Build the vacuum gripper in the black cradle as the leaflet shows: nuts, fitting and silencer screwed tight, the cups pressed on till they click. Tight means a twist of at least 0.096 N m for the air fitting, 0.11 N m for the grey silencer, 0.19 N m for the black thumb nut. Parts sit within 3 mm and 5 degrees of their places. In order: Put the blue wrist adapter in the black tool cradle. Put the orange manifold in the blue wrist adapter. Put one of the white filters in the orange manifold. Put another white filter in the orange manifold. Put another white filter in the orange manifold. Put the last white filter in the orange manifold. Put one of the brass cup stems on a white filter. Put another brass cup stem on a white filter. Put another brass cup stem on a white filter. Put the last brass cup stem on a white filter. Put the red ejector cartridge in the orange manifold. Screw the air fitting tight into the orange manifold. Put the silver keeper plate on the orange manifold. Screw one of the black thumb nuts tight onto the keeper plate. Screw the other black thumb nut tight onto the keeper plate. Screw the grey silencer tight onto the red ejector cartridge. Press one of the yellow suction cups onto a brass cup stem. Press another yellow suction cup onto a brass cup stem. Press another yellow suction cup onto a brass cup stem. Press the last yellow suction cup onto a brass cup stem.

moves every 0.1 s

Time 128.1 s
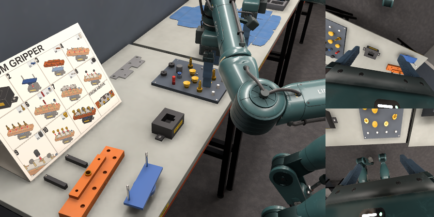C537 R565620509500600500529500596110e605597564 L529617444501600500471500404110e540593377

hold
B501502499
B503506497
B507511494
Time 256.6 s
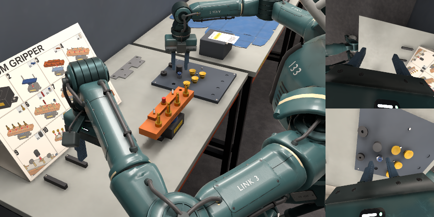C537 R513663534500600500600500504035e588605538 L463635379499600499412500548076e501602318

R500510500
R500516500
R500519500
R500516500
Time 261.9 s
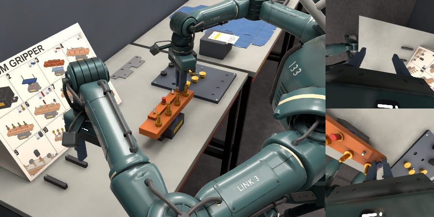C537 R512654487499600500469500595017e573601530 L463635379499600499412500548076e501602319

R501503500500547500500
R500502500500559499500
R500502500500561499500 L500500500
R500502500500562500500e500498500
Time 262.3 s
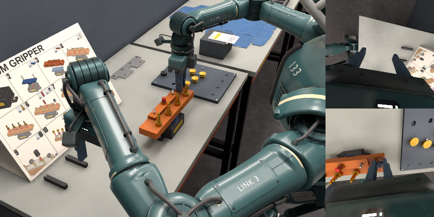C537 R512654487500600500548500587017e573602530 L463635379499600499412500548076e501602319

R501502500500562500500
R500502500500562500500
R500502500500562500500
R500502500500562500500e499496499
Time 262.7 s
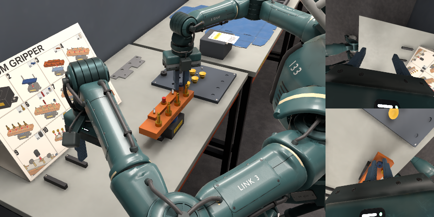C537 R512654487499600500599501517017e573601530 L463635379499600499412500548076e501602318

R500502500500561500500
R500502500501561499500
R500502500501562499500
R500502500501562500500
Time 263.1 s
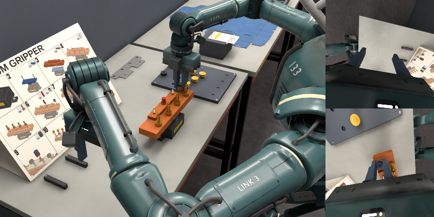C537 R512654487500600500576500435017e573600530 L463635379499600499412500548076e501602318

R501502500500561500500
R501502500500561500500
R500502500500562500500
R500502500501562499500e499495499
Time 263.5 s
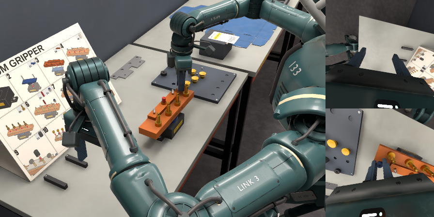C537 R512654487500600499497499400017e573600530 L463635379499600499412500548076e501602318

R500502500501561499500
R500502500501561500500
R500502500500562500500
R500502500500562500500
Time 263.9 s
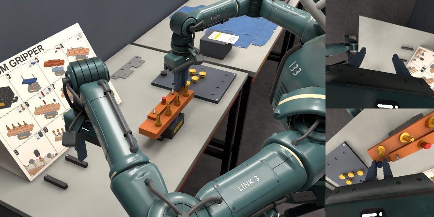C537 R512654487500600500421499439017e573599530 L463635379499600499412500548076e501602318

R500502500500561500500
R500502500500561500500
R500502500500562499500
R500502500500562499500e499496499
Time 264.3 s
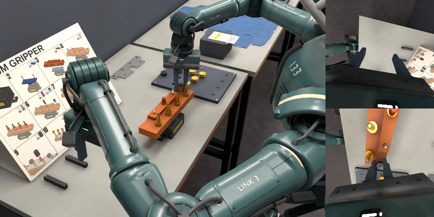C537 R512654487500600499403500522017e573599530 L463635379499600499412500548076e501602318

R500502500501558500500
R500502500501537500500
R500502500
R500502500500502500500
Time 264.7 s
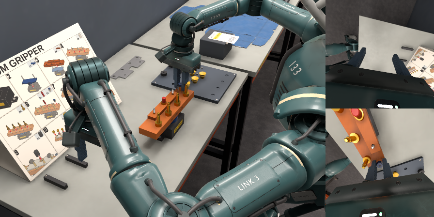C537 R512654487499600500421500562017e573597530 L463635379499600499412500548076e501602318

hold
R500500500
hold
hold
hold
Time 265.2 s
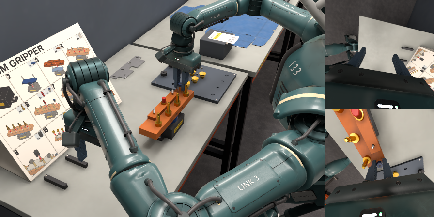C537 R512654487500600500421500561017e573597530 L463635379499600499412500548076e501602318

R500500500500500500514
R500500500500500500507
hold
hold
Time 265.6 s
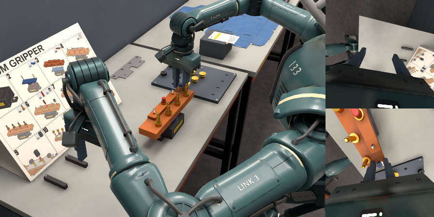C537 R512654487500600500421500562024e573597529 L463635379499600499412500548076e501602318

R500500500500498500500
R500500500500481500500
R500500500500458500500
R500500500500444500500
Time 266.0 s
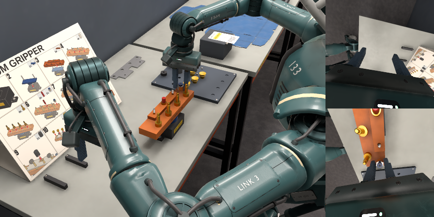C537 R512654487500600500404500527024e573598530 L463635379499600499412500548076e501602318

R500500500500440500500
R500500500500439500500
R500500500500439500500
R500500500500440500500
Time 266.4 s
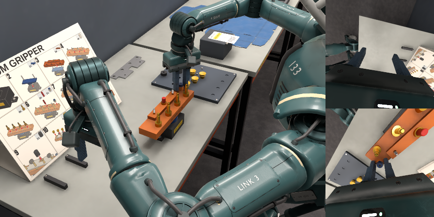C537 R512654487500600500418500443024e573599530 L463635379499600499412500548076e501602318

R500500500500440500500
R500500500500440500500e500499500
R500500500500439500500
R500500500500439500500
